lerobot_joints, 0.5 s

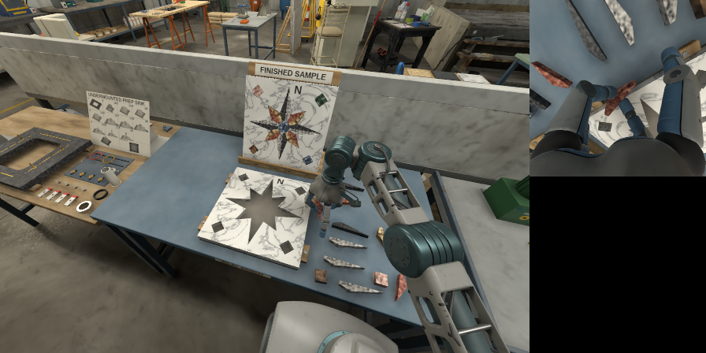R joints 96 -123 66 25 -53 90 -21, 470 122 82, 0 0 -100, -19 98 0, 12, tips 0 -15 156, 98 0 156, 0 16 157, -98 0 156. Torso joints 561. Base. Camera 16 188 693, 65 21 -73, 30 -95 0
{"j1.pos": 95.6, "j2.pos": -122.9, "j3.pos": 65.6, "j4.pos": 24.7, "j5.pos": -52.5, "j6.pos": 89.8, "j7.pos": -21.2, "grip.pos": 7, "thumb_x.pos": 0.0, "thumb_y.pos": -15.0, "thumb_z.pos": 156.4, "index_x.pos": 97.6, "index_y.pos": 0.0, "index_z.pos": 155.7, "middle_x.pos": 0.0, "middle_y.pos": 15.7, "middle_z.pos": 156.8, "ring_x.pos": -97.7, "ring_y.pos": 0.0, "ring_z.pos": 155.6, "t1.pos": 560.9, "forward.pos": 0.0, "left.pos": 0.0, "turn_left.pos": 0.0}

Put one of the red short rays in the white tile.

{"j1.pos": 80.1, "j2.pos": -123.7, "j3.pos": 66.0, "j4.pos": 24.4, "j5.pos": -50.6, "j6.pos": 89.3, "j7.pos": -23.4, "grip.pos": 0, "thumb_x.pos": 0.0, "thumb_y.pos": -6.9, "thumb_z.pos": 152.3, "index_x.pos": 97.2, "index_y.pos": 0.0, "index_z.pos": 155.8, "middle_x.pos": 0.0, "middle_y.pos": 1.7, "middle_z.pos": 149.7, "ring_x.pos": -97.3, "ring_y.pos": 0.0, "ring_z.pos": 155.8, "t1.pos": 560.9, "forward.pos": 0.2, "left.pos": 0.0, "turn_left.pos": 0.0}
